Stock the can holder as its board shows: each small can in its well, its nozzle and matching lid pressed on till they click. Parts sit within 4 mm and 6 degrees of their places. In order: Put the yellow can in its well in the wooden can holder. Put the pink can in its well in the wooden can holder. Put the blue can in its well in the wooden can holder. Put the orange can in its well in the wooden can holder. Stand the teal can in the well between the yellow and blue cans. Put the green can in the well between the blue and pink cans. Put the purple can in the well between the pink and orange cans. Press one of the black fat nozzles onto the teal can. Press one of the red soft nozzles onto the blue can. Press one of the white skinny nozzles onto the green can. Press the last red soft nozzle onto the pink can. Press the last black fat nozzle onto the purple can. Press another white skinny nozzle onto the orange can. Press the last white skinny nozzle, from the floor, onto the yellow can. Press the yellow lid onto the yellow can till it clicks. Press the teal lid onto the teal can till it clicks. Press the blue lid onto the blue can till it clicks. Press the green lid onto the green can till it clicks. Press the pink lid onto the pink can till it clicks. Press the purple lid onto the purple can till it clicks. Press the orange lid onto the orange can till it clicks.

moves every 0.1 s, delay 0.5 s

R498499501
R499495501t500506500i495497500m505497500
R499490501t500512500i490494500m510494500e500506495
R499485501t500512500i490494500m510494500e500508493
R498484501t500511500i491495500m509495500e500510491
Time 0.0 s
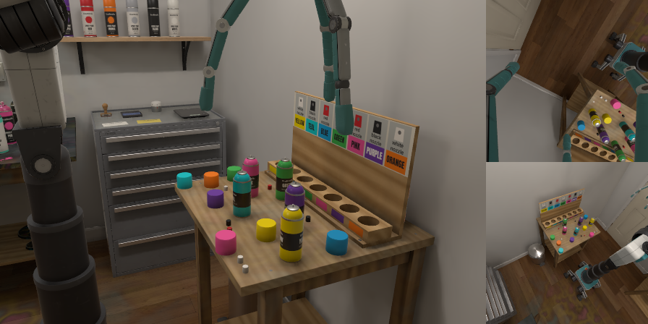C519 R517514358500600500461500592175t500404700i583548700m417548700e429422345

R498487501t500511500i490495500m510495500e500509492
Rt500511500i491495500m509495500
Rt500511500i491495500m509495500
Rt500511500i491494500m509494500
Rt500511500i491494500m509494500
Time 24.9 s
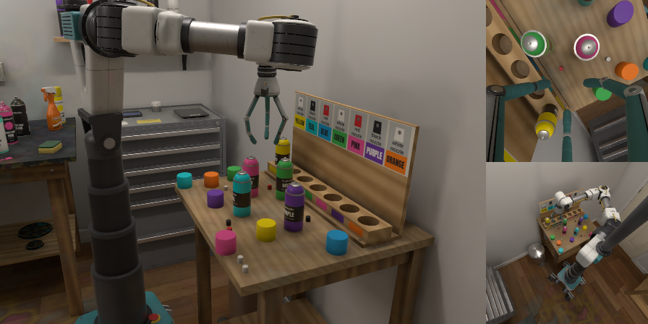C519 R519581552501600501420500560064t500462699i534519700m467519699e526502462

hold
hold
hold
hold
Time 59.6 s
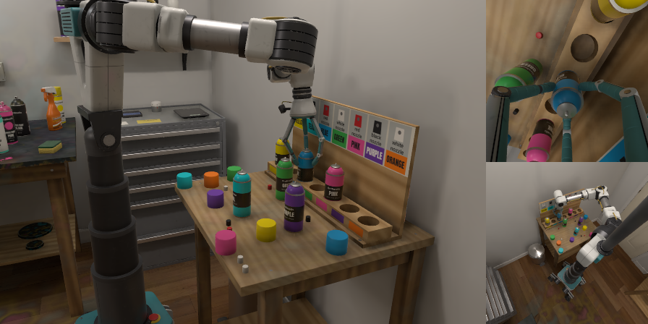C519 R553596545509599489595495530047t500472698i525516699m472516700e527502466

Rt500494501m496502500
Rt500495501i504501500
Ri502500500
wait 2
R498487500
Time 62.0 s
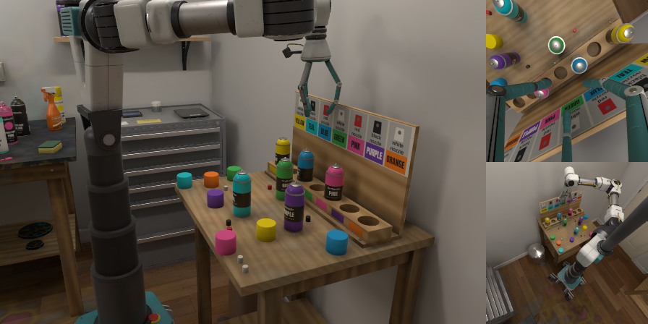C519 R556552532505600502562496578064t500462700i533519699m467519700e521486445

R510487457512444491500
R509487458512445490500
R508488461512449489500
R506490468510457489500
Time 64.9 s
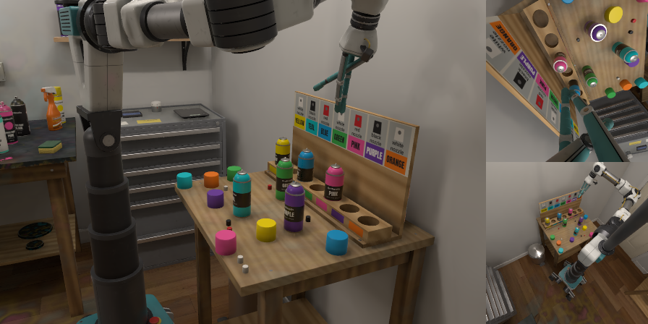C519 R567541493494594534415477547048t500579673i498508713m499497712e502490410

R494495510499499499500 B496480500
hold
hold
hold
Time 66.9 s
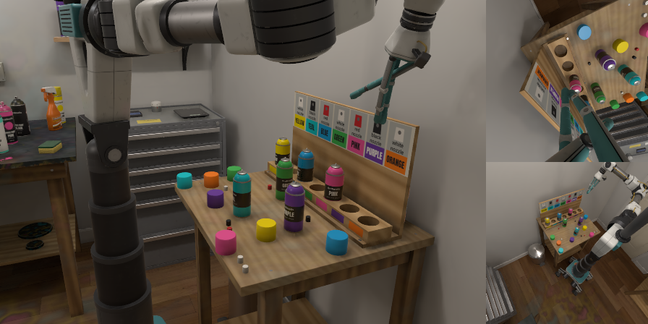C519 R584540467494594534415477547048t500579673i498508713m499497712e517490383

R543503520
R533503515
R520502509
hold
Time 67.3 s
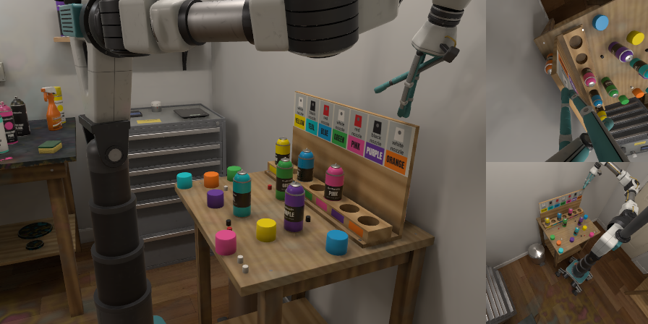C519 R601538475493594535415476546048t500579673i498508713m499497712e529489398

hold
hold
hold
hold
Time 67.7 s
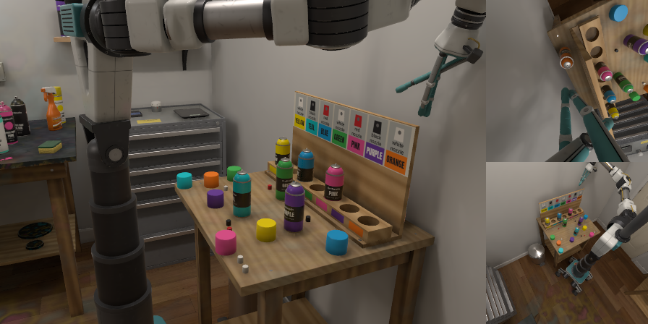C519 R615540482493594535415476547048t500579673i498508713m499497712e537487415

R498509501
R498521501
R498537501
R499547501
R499555501e499518499
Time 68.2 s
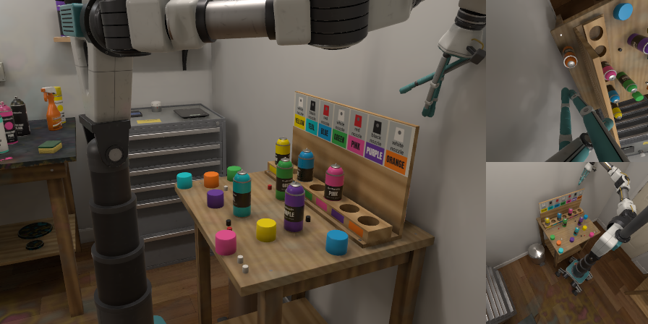C519 R617540482494594535415477547048t500579673i498508713m499497712e538487419

R498559500
R498561500
R498559500
R498550500
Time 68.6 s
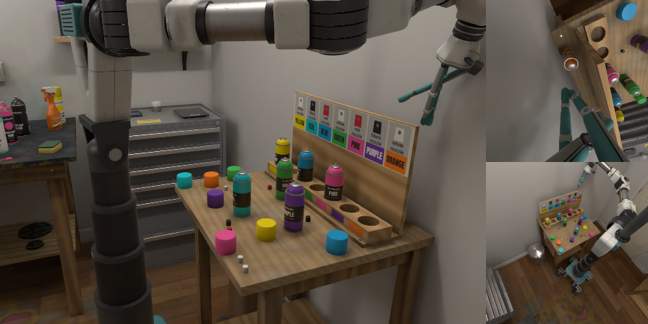C519 R617547483494594534415477547048t500579673i498508713m499497712e538490418

R498538500
R497522500
hold
hold
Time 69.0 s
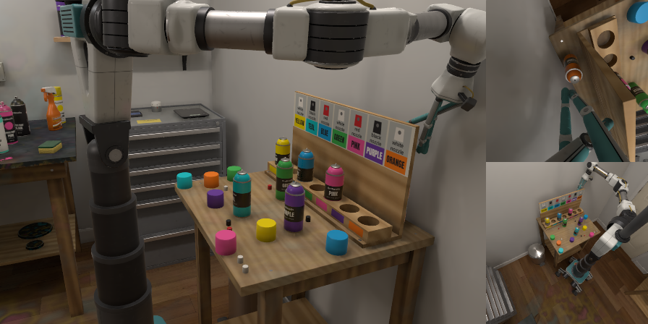C519 R617566482493594534415477547048t500579673i498508713m499497712e538496417

hold
R498499501
hold
R498500500
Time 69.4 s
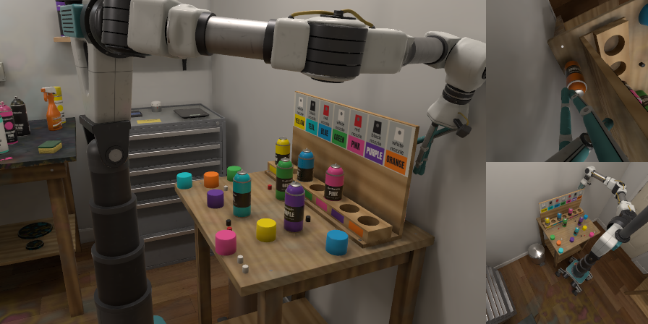C519 R617579482494594534415477547048t500579673i498508713m499497712e538501418

R498509500
R499521499
R499536500
R499548500e501519515
R498554500e502521518
R498555500
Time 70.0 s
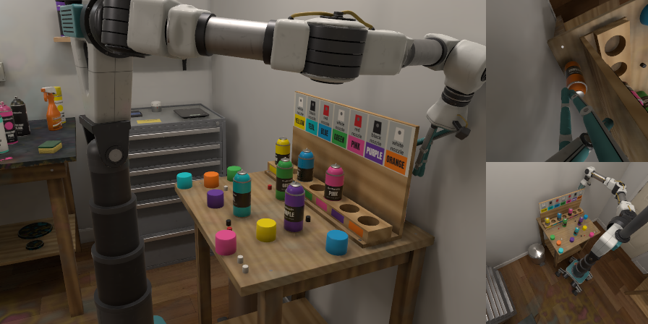C519 R617579483494594535415477547048t500579673i498508713m499497712e538502418

R497549500
R497539500
R498523500
R497511500
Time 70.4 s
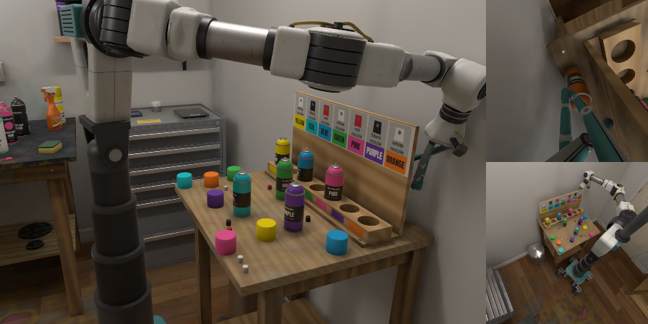C519 R618591483493594535415477547048t500579673i498508713m499497712e538506420

hold
hold
hold
R498498500
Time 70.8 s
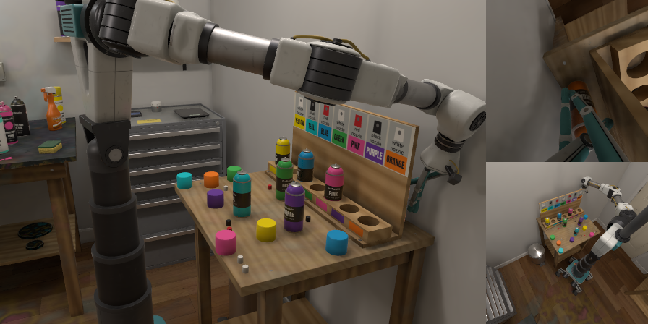C519 R618607482493594535415477547048t500579673i498508713m499497712e538512425

R498498501
R495498507
R491498515
R485498526
R481498533499501501500
R478498540500501502500e502500510
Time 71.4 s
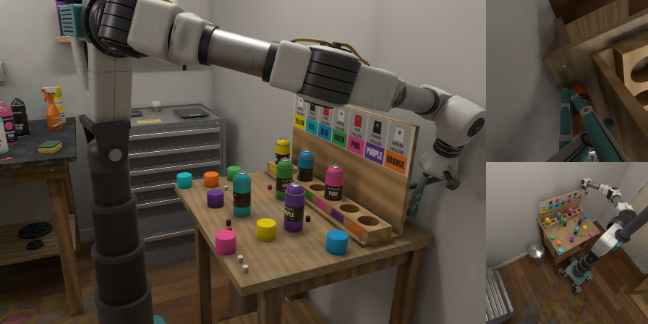C519 R618609482494594535415477547048t500579673i498508713m499497712e538513426

R477498543500502503500
R477498545
R477498545501502502500
R477498545
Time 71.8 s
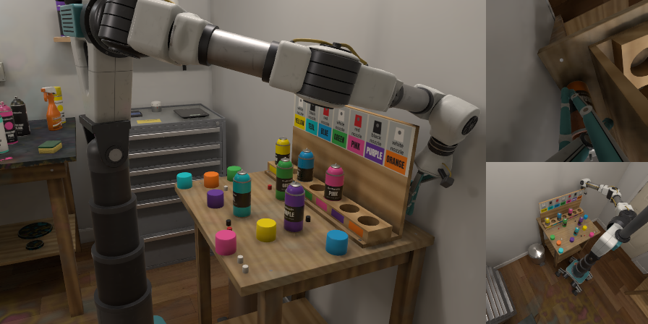C519 R615609487494594534415477547048t500579673i499508713m500496712e538514426

R478498545
R479498546e504502520
R479498546
R479497546
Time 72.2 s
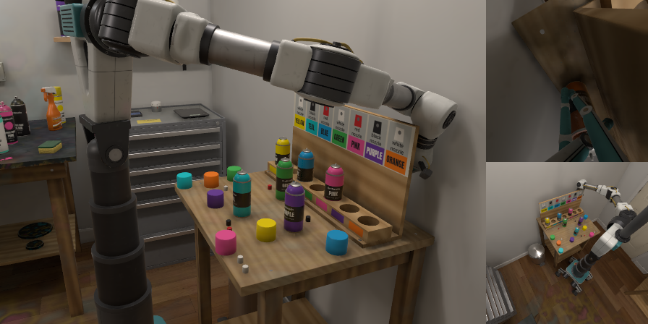C519 R609609500492594534416475549048t500579673i499508713m500496712e539513428

R479497546500500500500
R479497546
R479498546
R479498546
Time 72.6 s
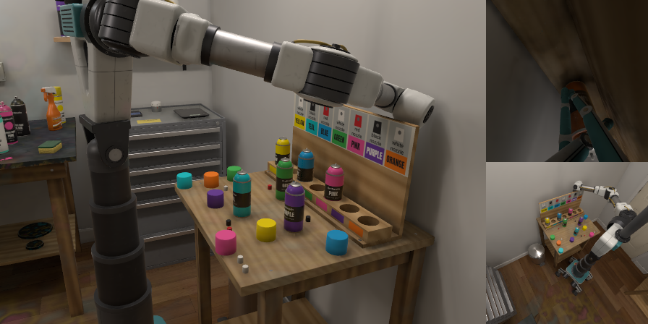C519 R602609515491593535417474549048t500579673i499508713m500496712e539514432

R479498546e501502529
R479497546e501501531
R479497546e500501531
R479497545e499503531
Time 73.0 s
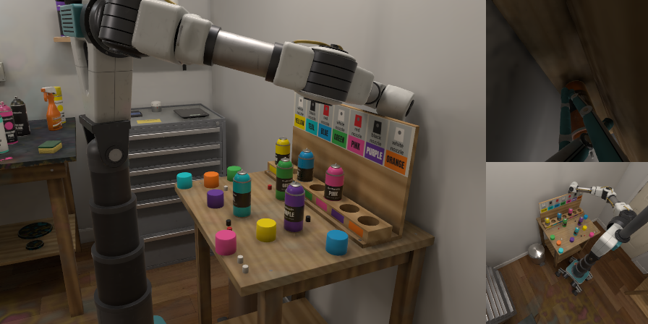C519 R596608529491593535417474549048t500579673i499508713m500496712e540515439

R479497546e498503533
R479497546
R479498546
R479498545
